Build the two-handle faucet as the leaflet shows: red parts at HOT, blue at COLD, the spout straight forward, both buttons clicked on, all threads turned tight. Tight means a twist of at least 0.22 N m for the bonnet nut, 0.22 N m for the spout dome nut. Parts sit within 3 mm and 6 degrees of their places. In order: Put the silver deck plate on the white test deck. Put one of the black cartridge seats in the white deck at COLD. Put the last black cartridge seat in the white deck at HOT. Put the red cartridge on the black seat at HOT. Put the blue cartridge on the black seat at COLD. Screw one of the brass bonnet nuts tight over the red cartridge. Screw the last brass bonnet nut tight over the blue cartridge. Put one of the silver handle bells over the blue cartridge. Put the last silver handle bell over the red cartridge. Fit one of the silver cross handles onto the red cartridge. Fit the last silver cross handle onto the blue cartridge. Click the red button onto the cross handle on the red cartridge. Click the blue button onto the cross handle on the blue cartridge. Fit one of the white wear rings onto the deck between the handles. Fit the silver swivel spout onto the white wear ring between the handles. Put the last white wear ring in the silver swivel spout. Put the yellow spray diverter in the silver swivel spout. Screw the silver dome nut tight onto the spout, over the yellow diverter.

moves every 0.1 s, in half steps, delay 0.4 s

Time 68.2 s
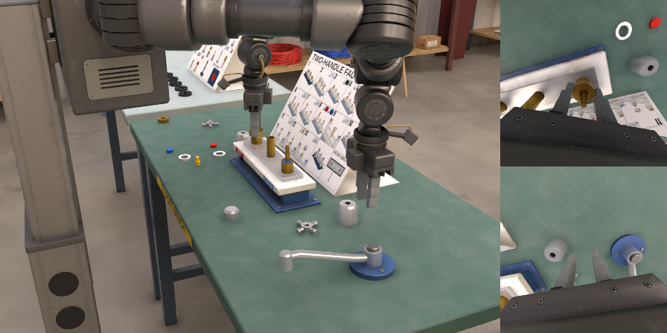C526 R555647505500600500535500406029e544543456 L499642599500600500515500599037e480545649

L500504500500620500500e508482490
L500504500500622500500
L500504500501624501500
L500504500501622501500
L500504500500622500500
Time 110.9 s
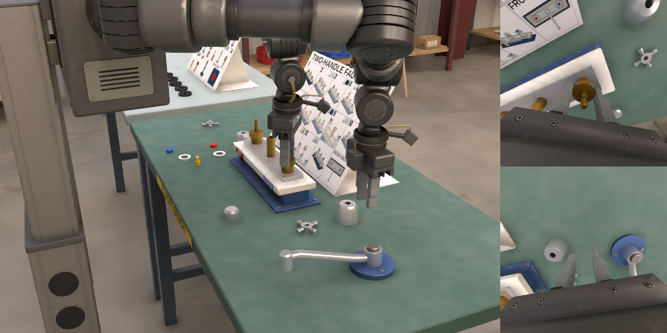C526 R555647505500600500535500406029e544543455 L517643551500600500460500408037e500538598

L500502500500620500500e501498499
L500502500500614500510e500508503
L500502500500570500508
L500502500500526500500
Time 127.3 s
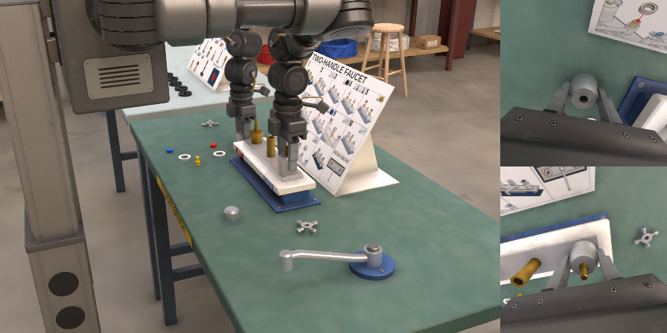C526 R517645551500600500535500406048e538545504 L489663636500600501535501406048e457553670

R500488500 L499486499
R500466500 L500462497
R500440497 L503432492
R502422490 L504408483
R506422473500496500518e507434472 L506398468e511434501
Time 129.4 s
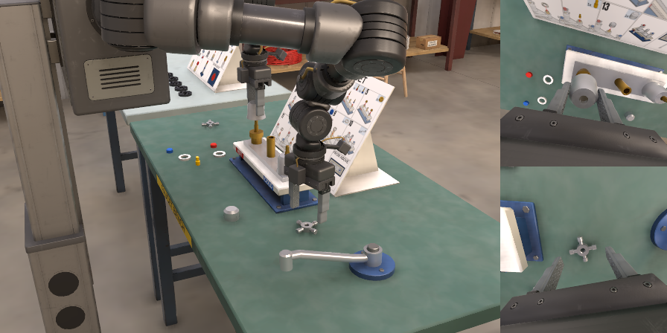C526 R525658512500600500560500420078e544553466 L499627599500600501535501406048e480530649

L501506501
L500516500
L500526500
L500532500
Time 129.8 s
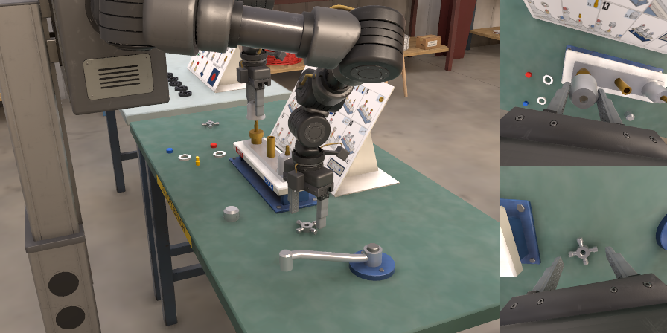C526 R525660512500600500560500420078e544554467 L499627599500600500535500406048e480530649

L500532500
L499530501
L499524501
L500518500
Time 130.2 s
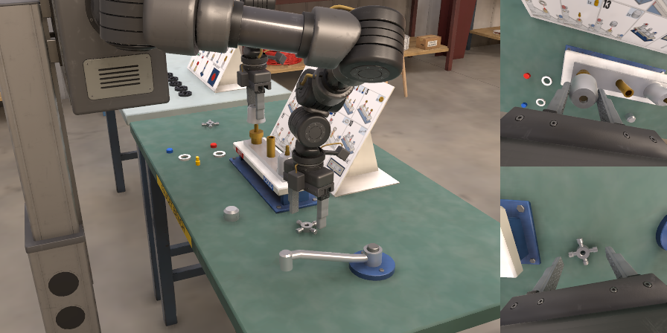C526 R525660512500600500560500420078e544554466 L499630599500600500535500406048e481533649

L501516499
L499522499
L499528499
L500528500
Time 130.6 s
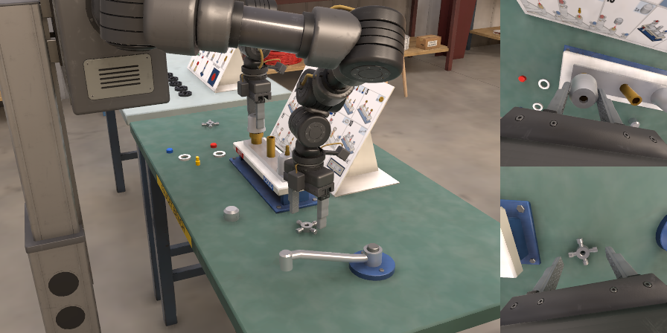C526 R525660512500600500560500420078e544554466 L499637599500600500535500406048e481538649

L500524503
L499516501
L500506500
hold
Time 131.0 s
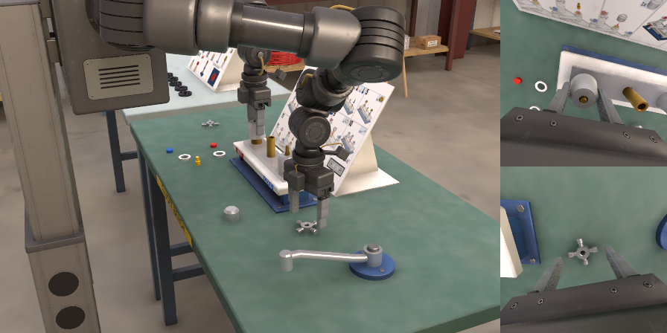C526 R525660512500600500560500420078e544554466 L499641599500600500535500406048e481542648

hold
L500500500500500500512
hold
hold
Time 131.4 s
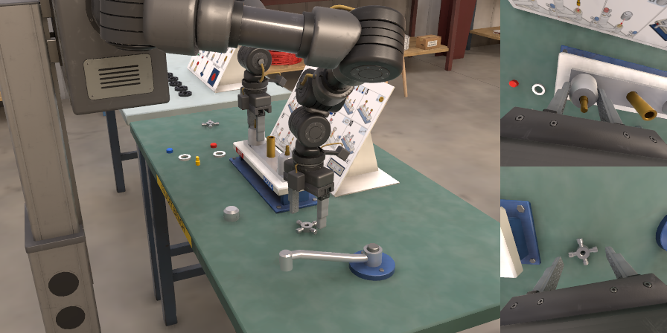C526 R525660512500600500560500420078e544554466 L499645599500600500535500406048e481545648

hold
hold
hold
L500490500
L500470500
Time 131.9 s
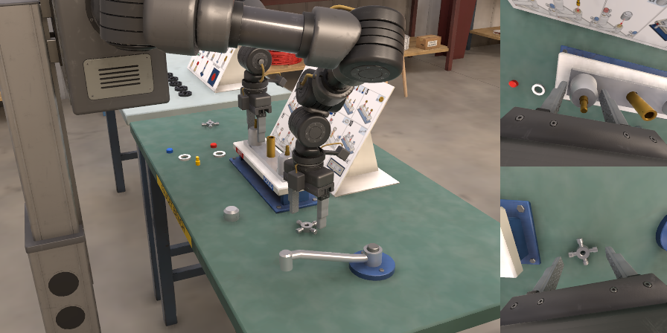C526 R525660512500600500560500420078e544554467 L499645599500600500535500406060e481545648

L499448501
L497430503e494440508
L491424517500500500518
L481428539500504500500
L468452569500506503500
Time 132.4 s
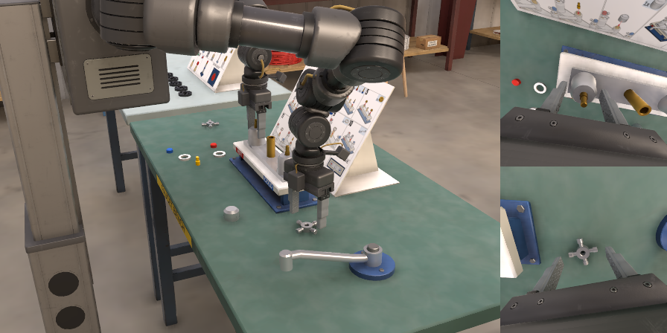C526 R525660512500600500560500420078e544554467 L499641599500600500535500406060e481543649

L459480594500508503500
L451506607500508500500
L449524608500508500500e406514572
L451536607500510500500e403520566
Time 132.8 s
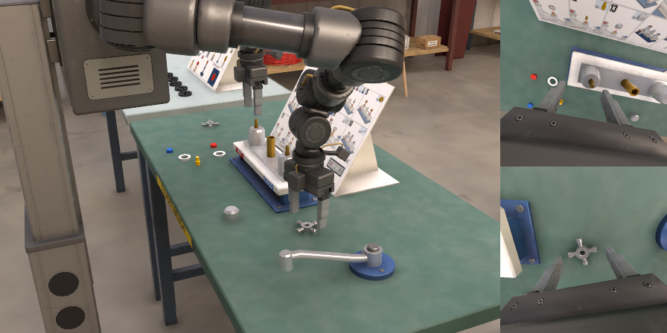C526 R525660512500600500560500420078e544554467 L496626605501600500533500406072e477530653

L452544605500510500500e402528556
L454550604500508500500e406528548
L454552601501508501500e413532538
L454550601501510499500e409540534
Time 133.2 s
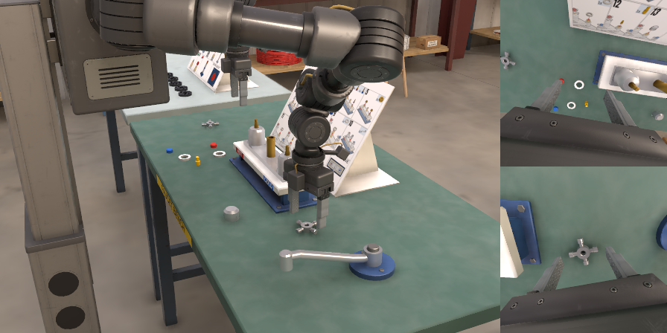C526 R525660512500600500560500420078e544554466 L486628627500600500527500404078e459530669

Re500502500 L453554600501510499500e411544527
L454552601501508499500
L454552601500508500500
L457552596500508500500
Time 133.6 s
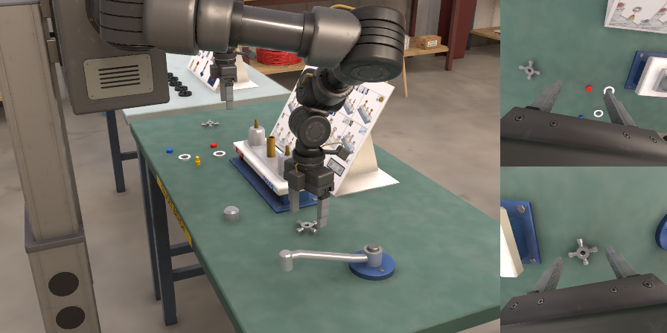C526 R525660512500600500560500420078e544554466 L477638649500600500521500402078e438536680

L462550586501508499500
L471546567501508499500e472526501
L484538536
L492526515
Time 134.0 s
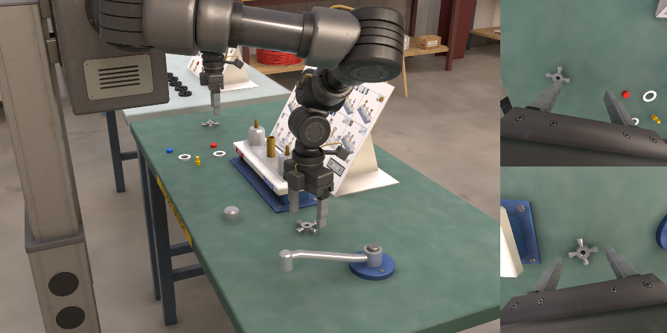C526 R525660512500600500560500420078e544554466 L467650671500600500515500401078e421543685

L498512504
L500502500
hold
hold
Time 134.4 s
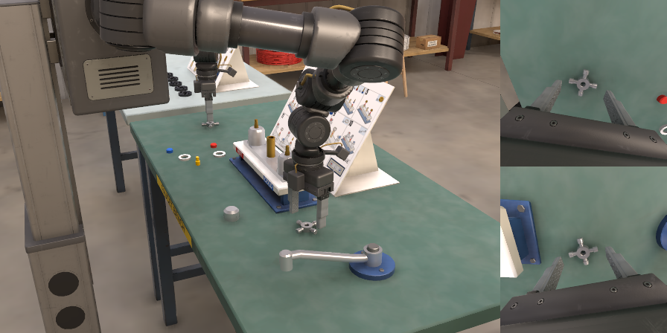C526 R525660512500600500560500420078e544555466 L461659683500600500510500401078e416548685

hold
L501514499
L502528496
L500530497
L500522500
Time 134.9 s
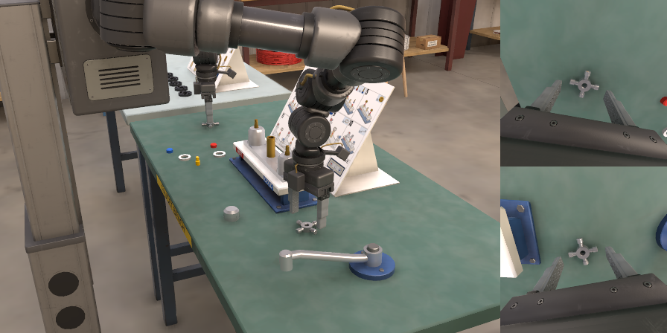C526 R525660512500600500560500420078e544554466 L461660683500600500510500401078e416549685

L500512500
hold
hold
L500498500500500500460
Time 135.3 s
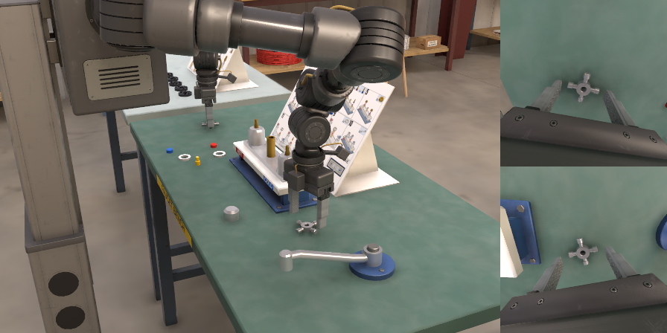C526 R525660512500600500560500420078e544554466 L462665683500600500510500401078e418552684

L500500500500500500460
L500500500500500500460
L500500500500500500460
L500500500500500500460
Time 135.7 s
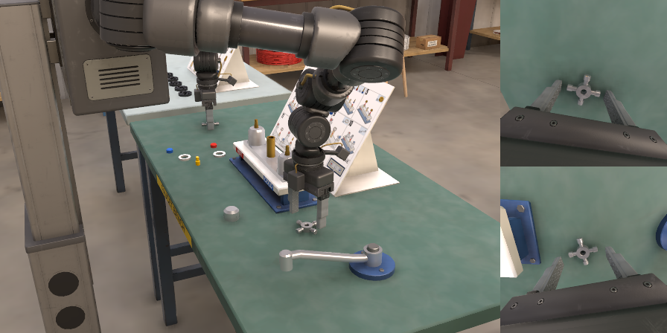C526 R525660512500600500560500420078e544554466 L462666683500600500510500401078e418553684

L500500500500500500490
L500500500500500500490
L500500500500500500490
hold
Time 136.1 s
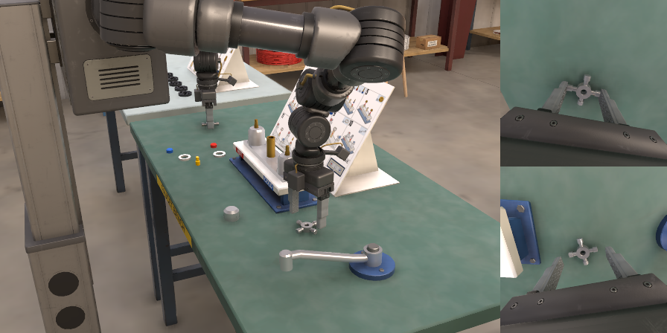C526 R525660512500600500560500420078e544554466 L462666683500600500510500401057e418553684

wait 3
L503480492
L508460479
L521444451500496500500
L533438424500492500500
L543438407501490501500
L546442402500490503500e560478492
L548446398499492501500e570476488
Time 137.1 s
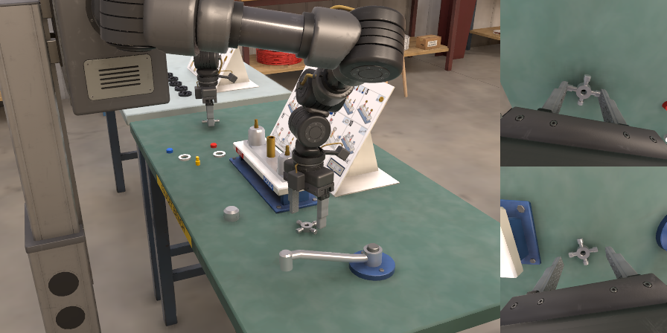C526 R525660512500600500560500420078e544554466 L462662681500600500510500401057e417551685

L546448396499492501500
L548448395500490500500
L548448395500490500500
L546450396499490501500
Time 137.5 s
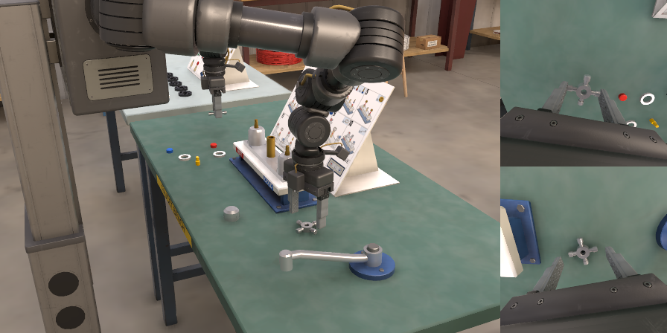C526 R525660512500600500560500420078e544554466 L471649663500600501517501401057e424546684

Re500498500 L548452395499492501500e600470450
L549454393500492500500e606452439
L549456391500490500500e607452425
L548464392500490500500e597466420
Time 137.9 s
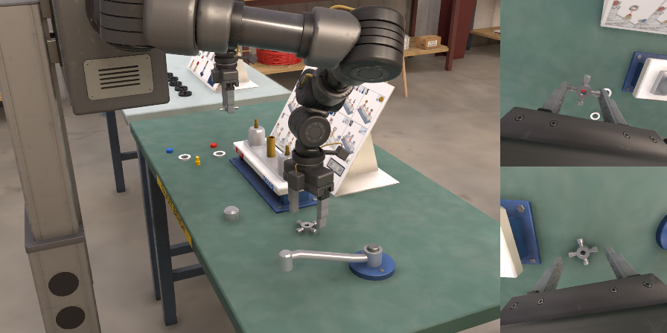C526 R525660512500600500560500420078e544554466 L480638641501600501524501403057e442542679

L543476399499492501500e583478422
L535494420499494501500
L525512445499496499500
L513524472499498499500
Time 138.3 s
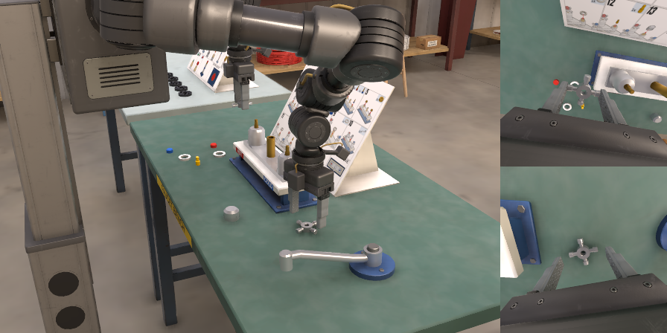C526 R525660512500600500560500420078e544554467 L491628618500600501530501405057e465534665

L505522490
L499514499
hold
L500500500
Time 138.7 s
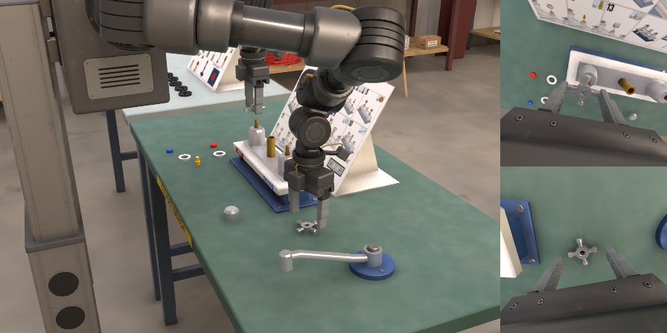C526 R525660512500600500560500420078e544554467 L498627600500600501535501406057e479532651

hold
R500502500 L500500500
R499514501 L500504500500498500500
R497526503 L500508500
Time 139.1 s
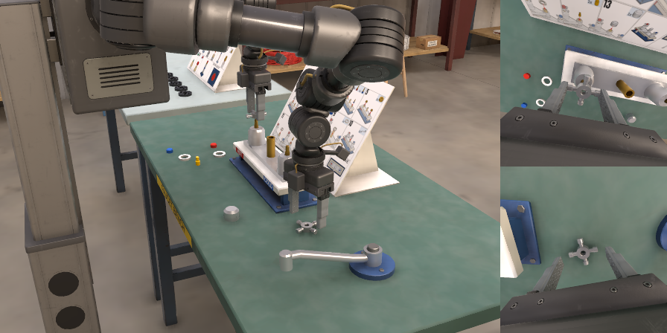C526 R525660512500600500560500420078e544554467 L499630599500600500535500406057e480535650

R499528501 L500510500500498500500
R500522500500500500460 L500512500
R500512500500500500460 L499516499
R500504500501500499460 L500518500
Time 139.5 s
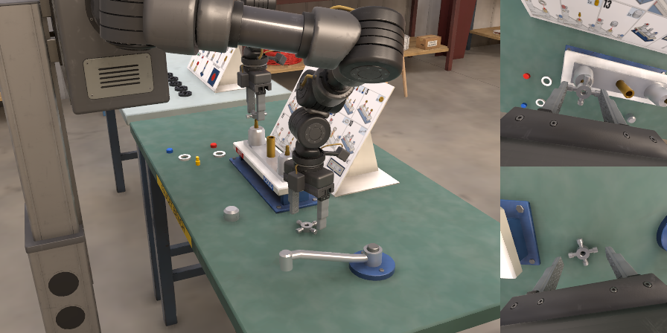C526 R525661512500600500560500420078e544555467 L499630599500600500535500406057e480535650

R500502500501500499460 L500514500
R500502500500500500490 L500510500
R499502499500500500490
R499502499500500500490
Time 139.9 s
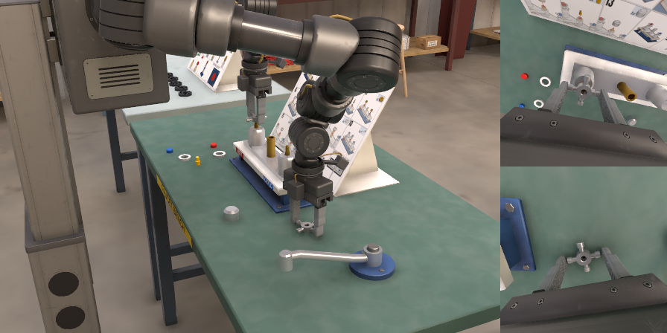C526 R525666512500600500560500420058e543559468 L499633599500600500536500407057e480537650

hold
hold
hold
hold
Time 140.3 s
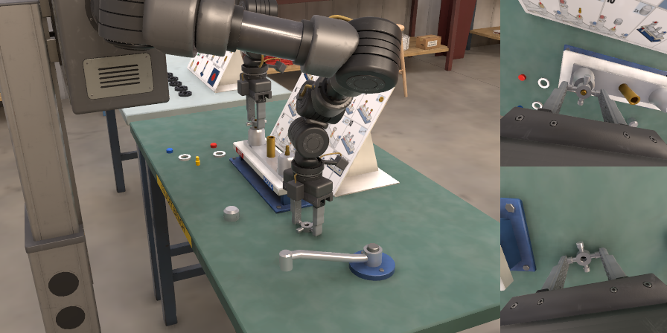C526 R525666512501600500560500420057e543559467 L499635599500600500536500407057e480539650

L500500500500500500510
L500500500500500500508
hold
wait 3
R500490500 L499488501
